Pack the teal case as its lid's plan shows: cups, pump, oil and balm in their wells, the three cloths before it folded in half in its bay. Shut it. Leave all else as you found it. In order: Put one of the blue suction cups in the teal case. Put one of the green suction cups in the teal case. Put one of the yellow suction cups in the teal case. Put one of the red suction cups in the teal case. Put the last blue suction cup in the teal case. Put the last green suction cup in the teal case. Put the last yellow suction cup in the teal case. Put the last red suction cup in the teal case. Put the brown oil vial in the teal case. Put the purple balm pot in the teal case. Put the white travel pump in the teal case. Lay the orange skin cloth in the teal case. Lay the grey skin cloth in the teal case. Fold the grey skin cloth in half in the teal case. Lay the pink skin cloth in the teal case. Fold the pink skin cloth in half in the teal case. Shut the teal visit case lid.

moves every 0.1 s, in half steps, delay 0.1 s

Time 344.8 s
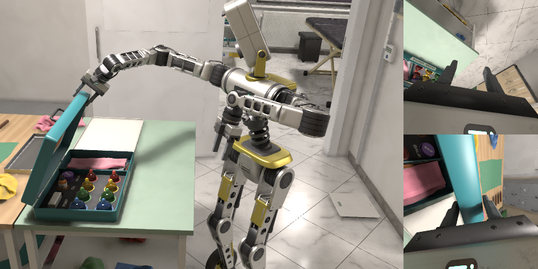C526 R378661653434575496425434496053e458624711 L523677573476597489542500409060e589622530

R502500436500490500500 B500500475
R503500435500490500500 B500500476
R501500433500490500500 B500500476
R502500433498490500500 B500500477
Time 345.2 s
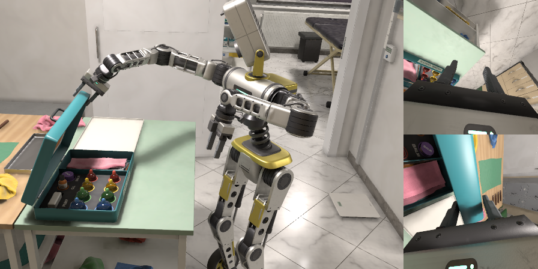C526 R377661653434575497425434496053e460623710 L517677576476597491535500406060e579622529

R503500435498490500500 B500500477
R502500436500490500500 L502500500 B500500477
R501500438500490500500 B500500477
R501500440500490500500 L502500500500498500500 B500500478
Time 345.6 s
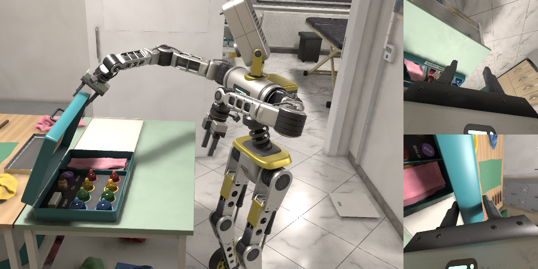C526 R378661652434575496425434496053e462623708 L512677580475597492528500404060e571622529

R502500440500492500500 B500500479
R503500441501492502500 L501500498 B500500480
R503500443501492502500 B500500481
R501500446500492500500 L501500498 B500500482
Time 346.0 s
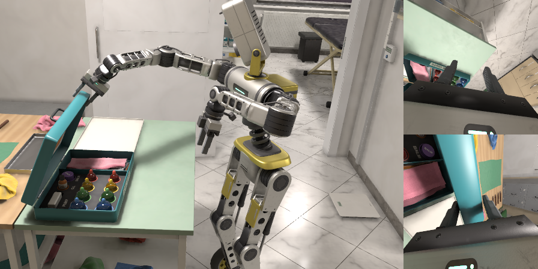C526 R378661652434575496425434495053e464623705 L507677584475597494523500403060e563622529

R500500448500492500500 L502500499 B500500483
R501500451500492500500 L504502499500498500500 B500500484
R503498454500492500500 L503500497 B500500485
R502500457500494500500 B500500486
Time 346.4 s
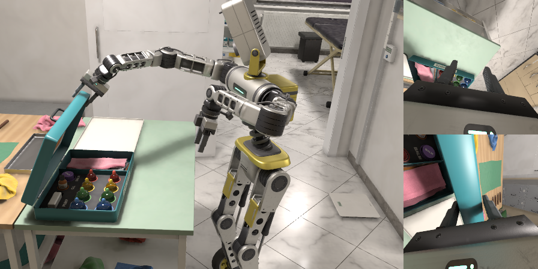C526 R377661651434575496425434495053e466624703 L505677587475597495519500402060e559622529

R502500459500494500500 L501500497 B500500488
R501500463500494500500 L503500497 B500500489
R501500465500494500500 L504500499500498500500 B500500490
R501500470 L502500499 B500500491
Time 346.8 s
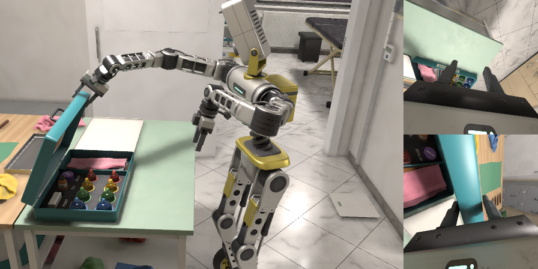C526 R378661649434575495425434494053e468625699 L503677589474597496516500401060e554622529

R500500474500496500500 L501500497 B500500493
R502500478 L503500497 B500500494
R502500480500498500500 L503500497500498500500 B500500495
R501500482500496500500 L503500497
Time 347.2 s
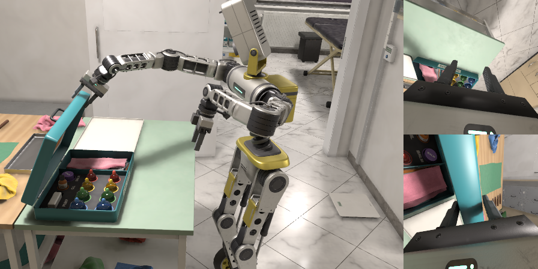C526 R378661648434575495425434494053e469625697 L502677589474597496515500401060e552622529

R501500487 L503500497 B500500499
R500500489 L503500497500498500500
L503500497
R500500496
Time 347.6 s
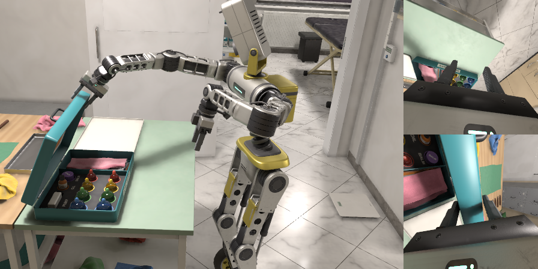C526 R378661645435575494425434493053e469625695 L502677589474597495516500401060e553622529

hold
hold
hold
R500500500 E508503
E532511
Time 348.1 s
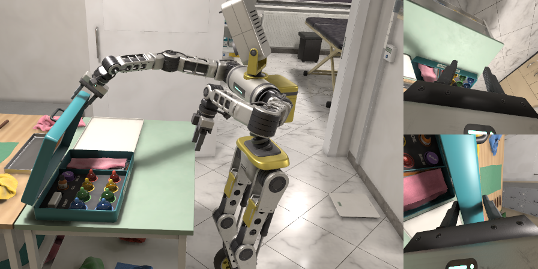C526 R378661645435575494425434493053e469625694 L502677589474597495516500401060e553623529

E564522
E594531
E609536
E605535
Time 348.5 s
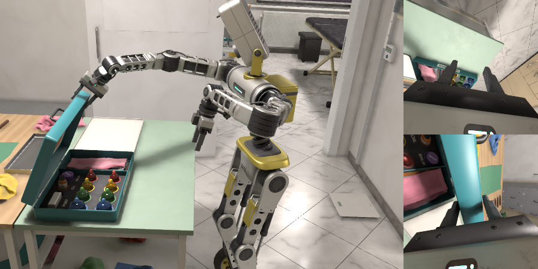C526 R378661645435575494425434493053e469625694 L502677589474597495516500401060e553623529

E581527
hold
hold
hold
